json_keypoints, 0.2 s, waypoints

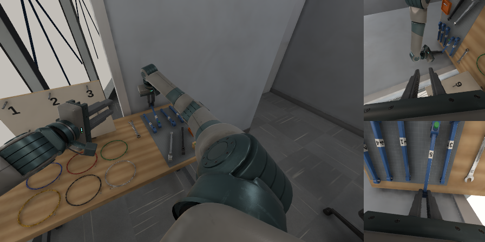R 655 -753 70, 27 -23 -94, 63 78 -1, 13. L 529 -374 315, 25 -95 -21, 8 24 -97, 28. Camera 95 -81 626, 35 -69 -63, -89 -45 0
{"right": {"points": [622.9, -725.9, 182.0, 644.8, -765.7, 69.7, 665.4, -740.2, 69.5]}, "left": {"points": [499.0, -260.2, 340.1, 530.7, -367.9, 291.5, 527.0, -379.3, 338.1]}}

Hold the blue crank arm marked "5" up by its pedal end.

{"right": {"points": [590.3, -700.8, 230.7, 621.6, -744.5, 122.5, 639.8, -722.1, 122.5]}, "left": {"points": [499.0, -260.0, 340.2, 530.8, -367.7, 291.5, 527.1, -379.1, 338.1]}}
